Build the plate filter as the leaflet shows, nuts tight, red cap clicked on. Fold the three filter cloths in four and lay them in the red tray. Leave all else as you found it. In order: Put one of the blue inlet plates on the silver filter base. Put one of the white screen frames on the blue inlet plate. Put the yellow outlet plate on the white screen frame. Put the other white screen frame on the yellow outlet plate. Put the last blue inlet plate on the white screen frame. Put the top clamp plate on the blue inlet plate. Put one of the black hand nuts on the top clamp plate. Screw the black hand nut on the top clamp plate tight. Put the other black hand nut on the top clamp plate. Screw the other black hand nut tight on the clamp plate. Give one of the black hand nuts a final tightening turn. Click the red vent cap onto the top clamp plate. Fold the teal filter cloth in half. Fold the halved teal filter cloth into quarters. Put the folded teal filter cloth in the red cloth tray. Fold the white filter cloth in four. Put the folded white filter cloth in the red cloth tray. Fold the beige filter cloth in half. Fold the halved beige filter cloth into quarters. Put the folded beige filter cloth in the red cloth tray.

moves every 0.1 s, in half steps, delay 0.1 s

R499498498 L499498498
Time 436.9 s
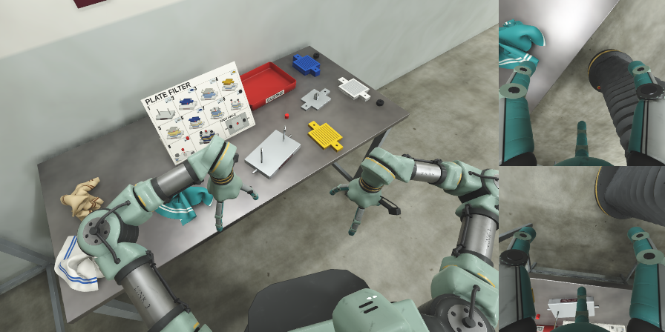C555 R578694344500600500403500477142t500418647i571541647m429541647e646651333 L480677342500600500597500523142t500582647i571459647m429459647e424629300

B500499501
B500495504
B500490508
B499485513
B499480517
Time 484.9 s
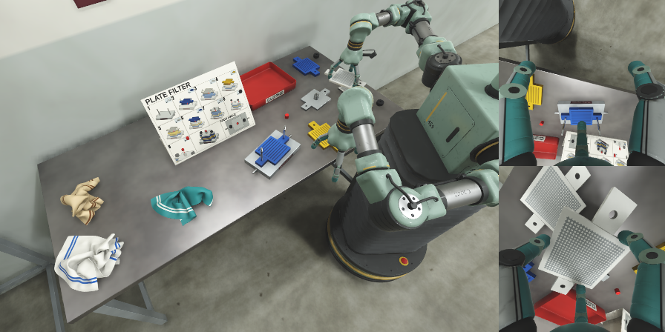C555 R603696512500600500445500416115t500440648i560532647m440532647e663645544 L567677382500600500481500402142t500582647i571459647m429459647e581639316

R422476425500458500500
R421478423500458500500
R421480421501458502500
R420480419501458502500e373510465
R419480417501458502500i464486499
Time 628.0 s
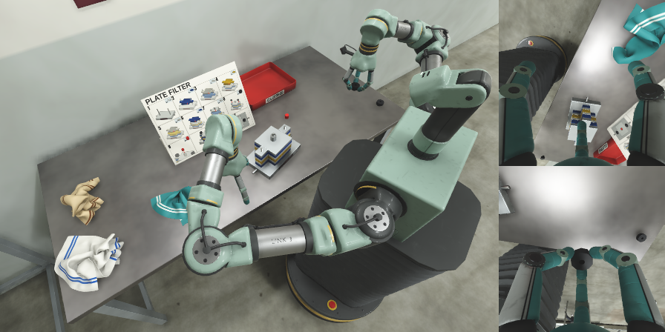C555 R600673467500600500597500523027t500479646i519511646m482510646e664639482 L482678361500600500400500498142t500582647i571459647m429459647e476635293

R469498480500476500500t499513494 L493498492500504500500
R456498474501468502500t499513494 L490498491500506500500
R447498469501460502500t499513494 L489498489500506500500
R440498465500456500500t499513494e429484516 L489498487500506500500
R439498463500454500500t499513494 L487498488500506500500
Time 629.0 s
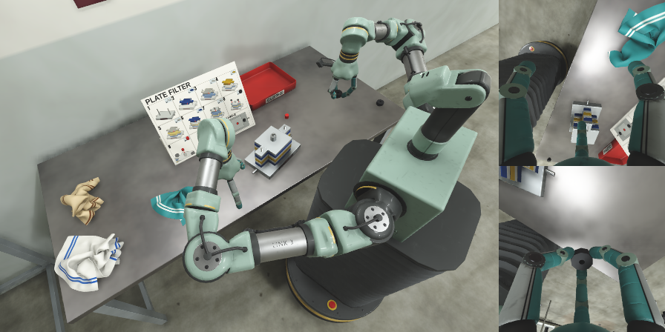C555 R579673455500600500572500570027t500479646i519511646m482510646e638635486 L478678358500600500400500505142t500582647i571459647m429459647e477635289

R436500460501454502500t499513494 L487498488500508500500
R435500458501454502500t499513494 L489498487
R433502459501454502500t499513494 L489498489500506500500
R433502459500452500500t499513494 L489498489500506500500
R433502459500452500500t499513494 L488498490500508500500
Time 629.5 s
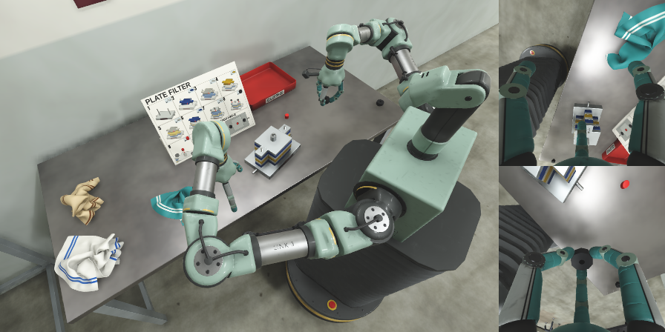C555 R565674448500600500546500589027t500479646i519511646m482510646e622632485 L475678356500600500400500510142t500582647i571459647m429459647e478634287

R432500457498452501500t499513494 L488498490500508500500
R432500457498452501500t499513494 L487498488
R432502457499452503500t499513494 L489498487500506500500
R432502457501452502500t499513494 L489496489500506500500
R432502457501454502500t499513494 L489496489500508500500
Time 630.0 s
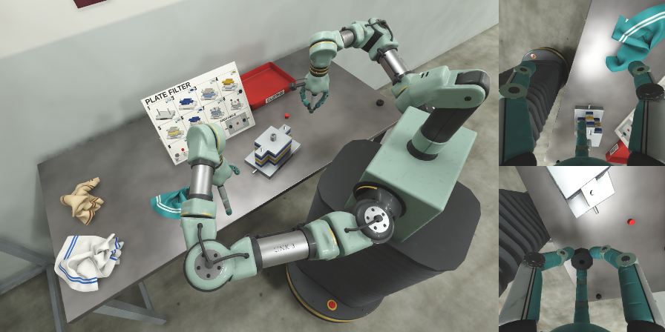C555 R553674440500600499519501598027t500479646i519511646m482510646e609630482 L472678354500600500401500514142t500582647i571459647m429459647e478634285

R431502458500454500500t499513494 L488496492
R430502456500454500500t499513494 L488498490501506502500
R430504456500452500500t499513494 L488498490501506502500
R429504454501452502500t499513494e426498462 L489498489501508502500
R429504454499452503500t499513494 L489496489500508500500
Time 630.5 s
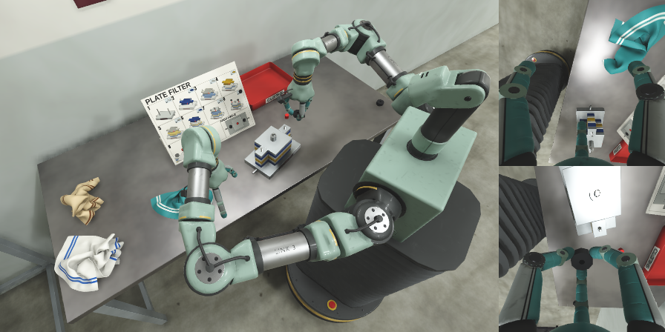C555 R537675431501600500484500599027t500479646i519511646m482510646e591627474 L469678352500600500402500519142t500582647i571459647m429459647e479634283

R428506452499452503500t499513494 L489496489
R428506450501454502500t499513494 L488496490500506500500
R427510449500454500500t499513494 L488496492500506500500
R425510449500454500500t499513494 L488496492500508500500
R425514449500452500500t499513494 L490498491
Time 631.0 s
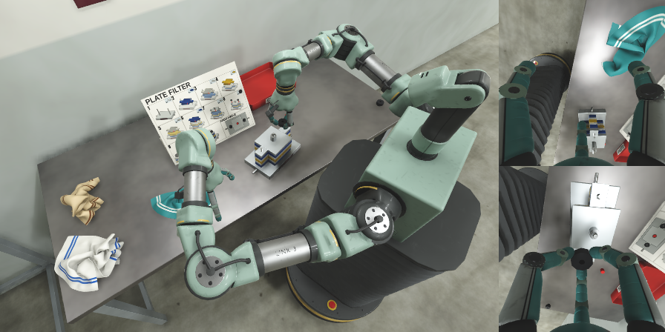C555 R523677421501600500454501589027t500479646i519511646m482510646e577626465 L466678350501600500403500523142t500582647i571459647m429459647e480634282

R428516450501452502500t499513494 L489498489500506500500
R431520453499454503500t499513494 L490498491501506502500
R440522461499460503500t499513494 L490496491501506502500
R451524467499466503500t499513494 L493496492501506502500
R465526475501474502500t499513494 L496496495
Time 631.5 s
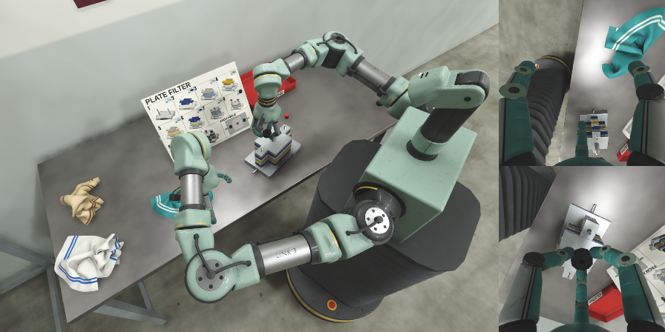C555 R509681413501600499430501571027t500479646i519511646m482510646e566627454 L463678348500600501404500527142t500582647i571459647m429459647e480634281

R476524481501482502500t499513494 L499496496
R488516490t499513494e484520487 L499496498498502501500
Rt499513494
Rt499513494
Rt499513494 L504498500500500500500
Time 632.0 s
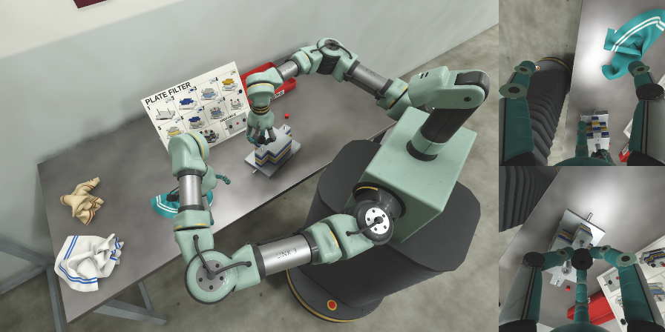C555 R505685410500600500424500565027t500479646i519511646m482510646e563629451 L462678347500600500404500529142t500582647i571459647m429459647e480634280

Rt499513494
Rt499513494
Rt499513494
Rt499513494
R505498502t499513494 L505496502
Rt499513494
Rt499513494
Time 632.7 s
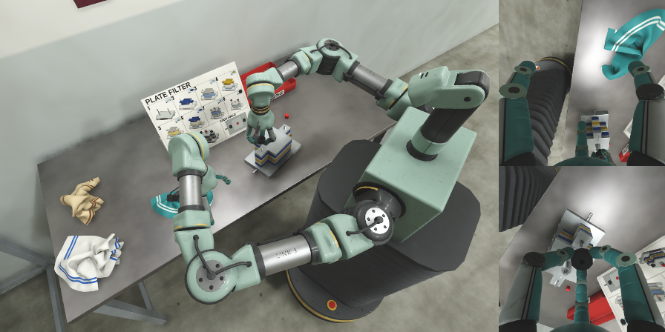C555 R505685410500600500424500565027t500479646i519511646m482510646e563630452 L463678347500600500404500529142t500582647i571459647m429459647e480634280

Rt499513494
Rt499513494
Rt499513494
Rt499513494
Rt499513494
Rt499513494m521489488
Rt499513494
Rt499513494
Rt499513494
Rt499513494
R504504500t499513495
R504514500t499513495
R504524500t499513494
R504528500t499513494
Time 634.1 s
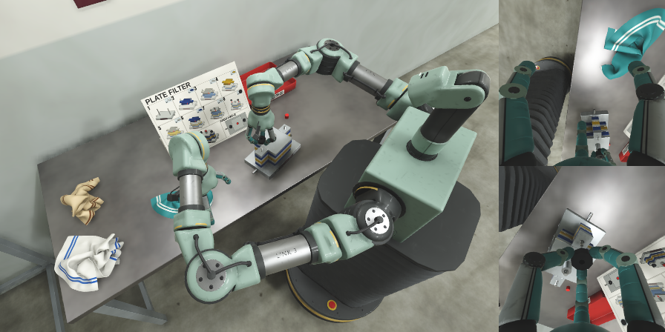C555 R506686411500600500424500566027t500479646i519511646m482510646e563631452 L463678347500600500404500529142t500582647i571459647m429459647e480634280

R504530500t499513494
R505530502t499513494
R505522502t499513494i482494492
Rt499513494 L504496500
R504504499t499513494
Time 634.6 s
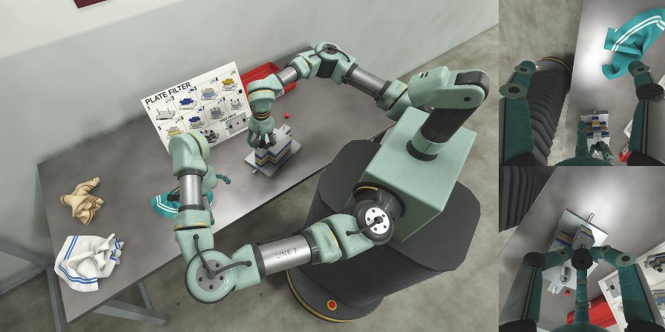C555 R506692411500600500424500566027t500479646i519511646m482510646e563634453 L463678347500600500404500529142t500582647i571459647m429459647e480634280

Rt499513494
Rt499513494
Rt499513494
R503498501t499513494
R503500501t499513494i482493491
R503502501t499513494
R503504501t499513494
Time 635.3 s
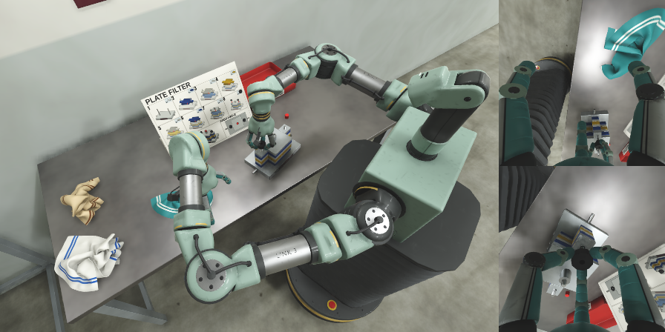C555 R506693411500600500424500565027t500479646i519511646m482510646e563635453 L463678347500600500404500529142t500582647i571459647m429459647e480634281

R503504501t499513494
R502504499t499513494
R504504499t499513494
R504504499t499513494
Rt499513494
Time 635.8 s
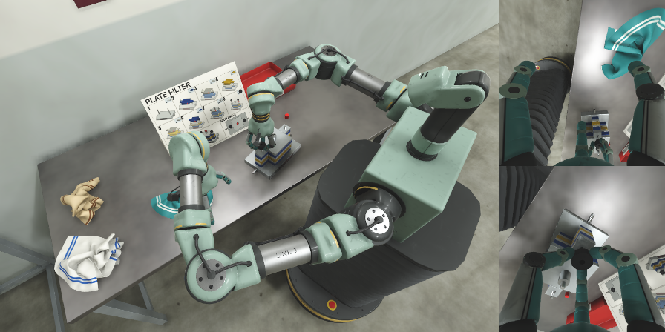C555 R506694411500600500424500566027t500479646i519511646m482510646e563635453 L463678347500600500404500529142t500582647i571459647m429459647e480634281

R503502501t499513494
R503504501t499513494
R503506501t499513494
R504506500t499513494
R504506500t499513494
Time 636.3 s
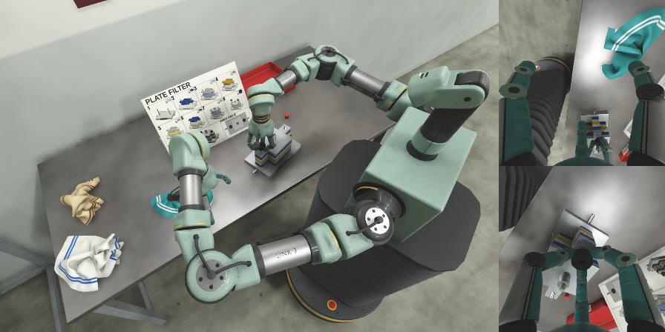C555 R506695411500600500424500565027t500479646i519511646m482510646e562636453 L463678347500600500404500529142t500582647i571459647m429459647e480634281

R504506500t499512494
R503508501t499512494
R503508501t499512494
R503506501t499512495
R504498500t499513495m522489488
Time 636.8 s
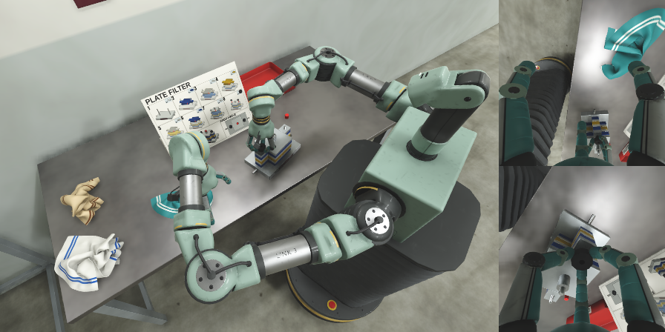C555 R506697411500600500424500565027t500479645i518511646m482510646e562637453 L463678347500600500404500529142t500582647i571459647m429459647e480634281

Rt499513495
Rt499513495
R503498501t499513495
Rt499513495
Rt499513494
Rt499513494
Rt499513494
Rt499513494
Rt499513494
Rt499513494
Rt499513494
R503498501500524500500t499513494
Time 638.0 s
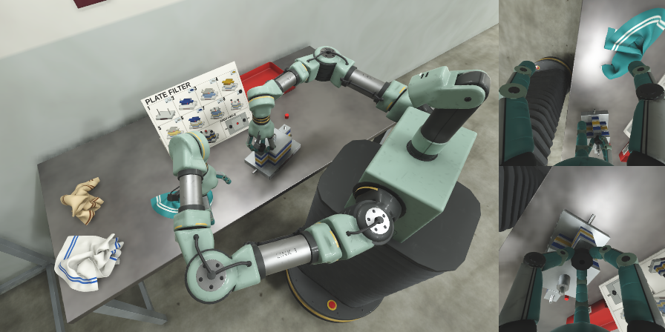C555 R506697411500600500424500565027t500479646i519511646m482510646e562637453 L463678347500600500404500529142t500582647i571459647m429459647e480634281

R503498501500560500500t499513494
R503500501500592500500t499513494
R503500501500610500500t499513494
R503500501500616500500t499513494
R503500501500618500500t499513494
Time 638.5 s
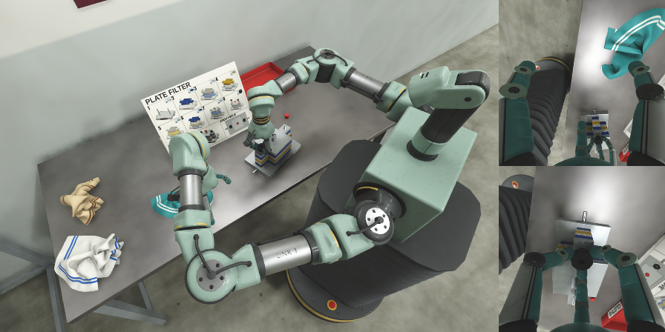C555 R506697411500600500461500592027t500479646i519511646m482511646e562639453 L463678347500600500404500529142t500582647i571459647m429459647e480634281

R503500501500618500500t499513494
R503500501500618500500t499513494
R504500500500618500500t499513494
R504500500500618500500t499513494m521488488
R504500500500618500500t499513494
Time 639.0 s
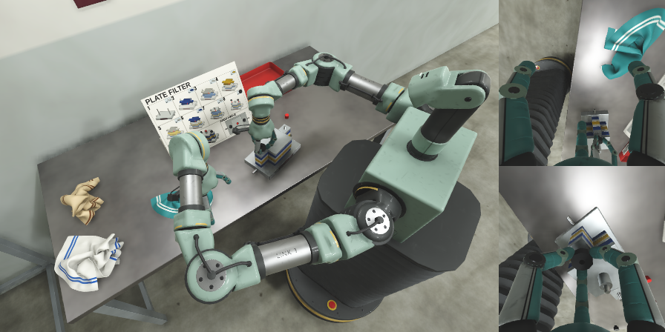C555 R506697411500600499546500589027t500479646i519511646m482511646e562644453 L463678347500600500404500529142t500582647i571459647m429459647e480634281

R504500500500620500500t499513494
R504500500500620500500t499513494
R504500500500620500500t499513494
R504500500500618500500t499513494
R504500500500618500500t499513494i482494492
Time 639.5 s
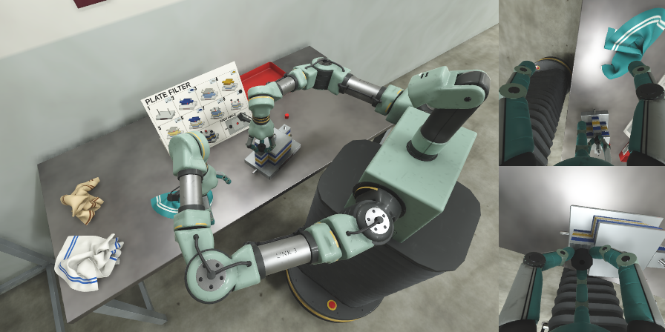C555 R506697411500600499593500537027t500479646i519511646m482510646e562647453 L463678347500600500404500529142t500582647i571459647m429459647e480634281

R504500500500618500500t499513494
R504500500500618500500t499513494
R504500500500618500500t499513494
R504500500500618500500t499513494
R504500500500618500500t499513494
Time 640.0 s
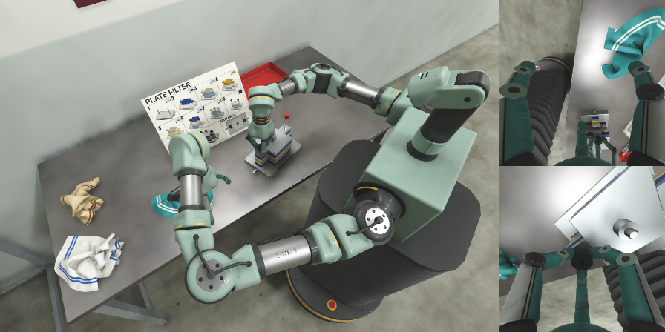C555 R506697411499600500588500452027t500479646i519511646m482510646e561653452 L463678347500600500404500529142t500582647i571459647m429459647e480634281

R504500499500618500500t499513494
R504500499500618500500t499513494
R504500499500618500500t499513494
R504500499500618500500t499513494
R504498499500618500500t499513494
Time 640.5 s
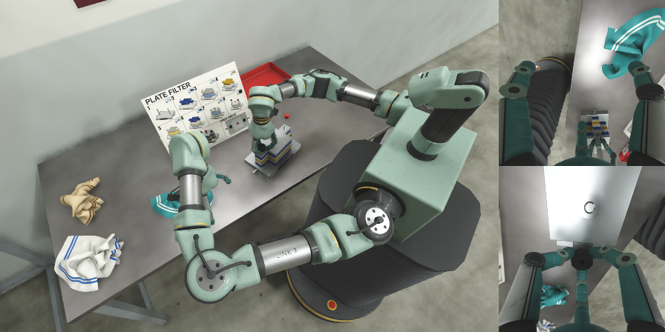C555 R506697411499600500535500406027t500479646i519511646m482511646e561657451 L463678347500600500404500529142t500582647i571459647m429459647e480634281

R504498499500620500500t499512494
R504498499500620500500t499512494
R504500499500618500500t499512494
R504498499500618500500t499513495
R502498499500618500500t499513495
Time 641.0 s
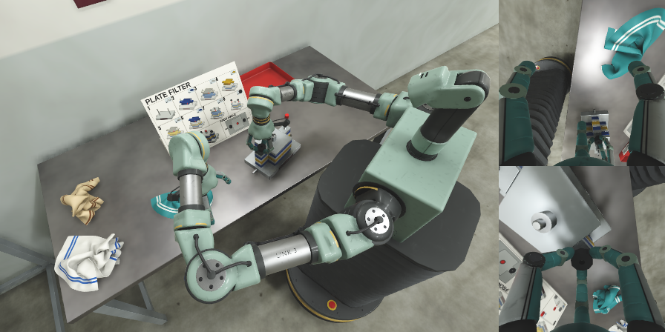C555 R506697411500600500450500413027t500479645i519511646m482510646e560662449 L463678347500600500404500529142t500582647i571459647m429459647e480634281

R502498499500618500500t499513495
R503498501500592500500t499513494
R504498500500558500500t499513494
Rt499513494
Rt499513494
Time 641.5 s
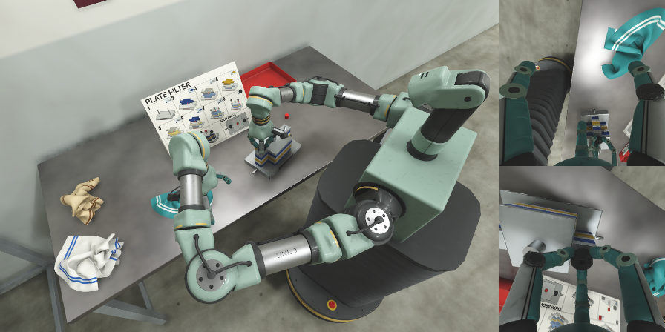C555 R506697411500600500412500453027t500479646i519511646m482510646e559663448 L463678347500600500404500529142t500582647i571459647m429459647e480634281

Rt499513494
Rt499513494
Rt499513494
Rt499513494
Rt499512494
Rt499512494i482495492
Rt499512494
Ri482490491m519489490
Rt500511495i485491492m517490491
Rt500509496i486492493m515491492
Ri487493494m514492493
Rt500508497i488493494
Ri489494495m513493494
Rt500507497
hold
Rm512493494
hold
Ri490495495
hold
Rm512493495
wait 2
Rt500505498i493496497m508495496
Rt500501499i498499499m503499499
Rt500499500i501500500m499500500
Rt500498500i502501500m498501500
Rt500497500i503502500m497501500
Rt500496500i503502500m497502500
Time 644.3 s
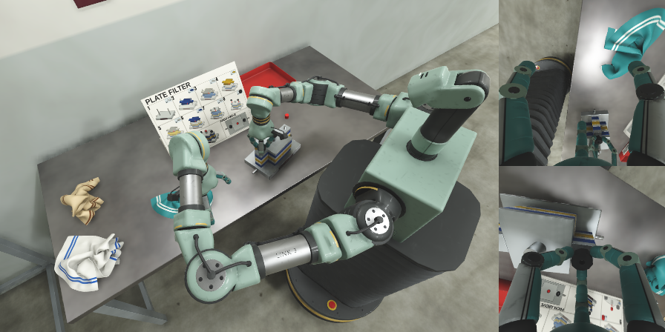C555 R506697411500600500411500454031t500477646i521512646m480512647e559663448 L463678347500600500404500529142t500582647i571459647m429459647e480634281

Rt500498500
Rt500498500i502501500m497502500
Rt500498501
hold
Ri501501501
Rt500499500
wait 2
R502496499500494500500
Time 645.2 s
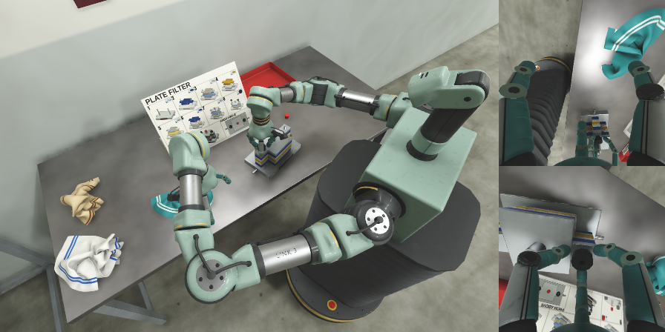C555 R506697411500600500411501454042t500471646i525514647m475514647e559663448 L463678347500600500404500529142t500582647i571459647m429459647e480634281

R502496499500472500500
R503496501500446500500
R504498500500426500500
R504498500500418500500
R504498499500414500500
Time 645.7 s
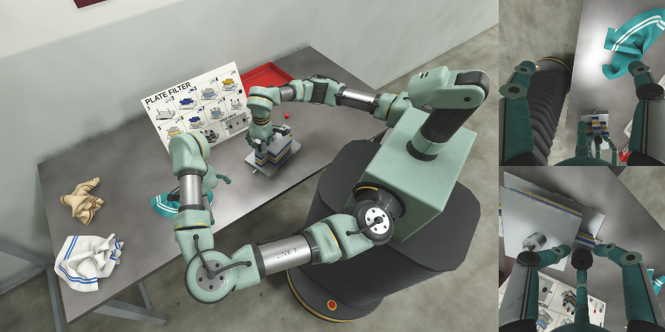C555 R506697411501600500427501432042t500471646i525514647m475514647e560661449 L463678347500600500404500529142t500582647i571459647m429459647e480634281

R502496499500414500500
R502498499500414500500
R503496501500414500500
R504498500500414500500
R504498500500414500500
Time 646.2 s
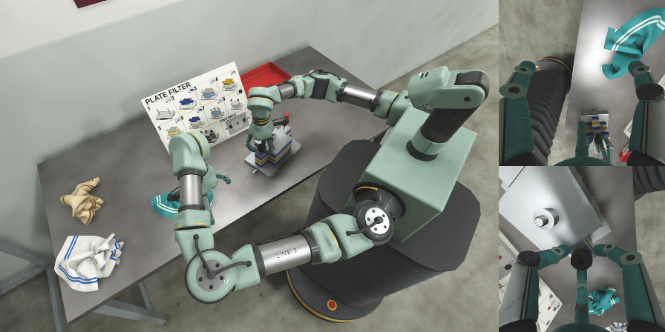C555 R506697411500600501482501402042t500471646i525514647m475514647e560656451 L463678347500600500404500529142t500582647i571459647m429459647e480634281

R503498501500414500500
R503498501500416500500
R503496501500416500500
R504496500500414500500
R504496500500414500500
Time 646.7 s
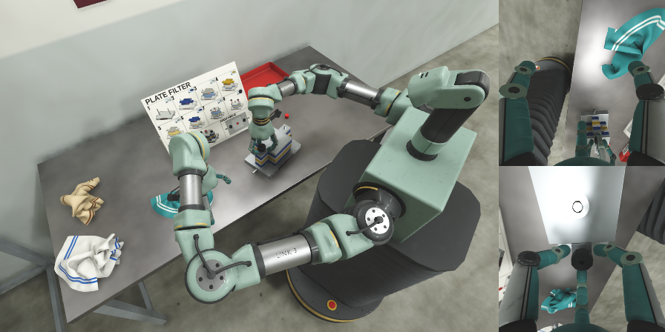C555 R506697411500600501539501408042t500471646i525514647m475514647e561651452 L463678347500600500404500529142t500582647i571459647m429459647e480634281

R504498500500414500500
R503498501500414500500
R504498500500414500500
R504496500500414500500
R504496500500414500500
